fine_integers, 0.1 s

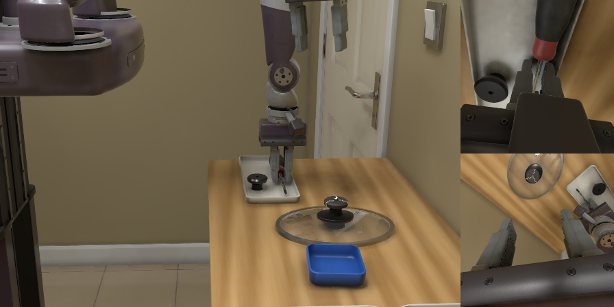R 464 -89 335, 13 3 -99, -82 57 -9, 60. L 430 127 22, 0 0 -100, 100 1 0, 16. Base. Camera 266 -1125 476, 4 95 -31, 100 -4 0
46363,-8875,33489,-14009,26652,-476,6000,43043,12702,2152,-22098,-22315,24,1596,0,0,0

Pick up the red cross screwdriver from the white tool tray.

46350,-8869,33495,-14009,26652,-477,6000,43041,12708,1665,-22099,-22315,24,1596,7,1,0
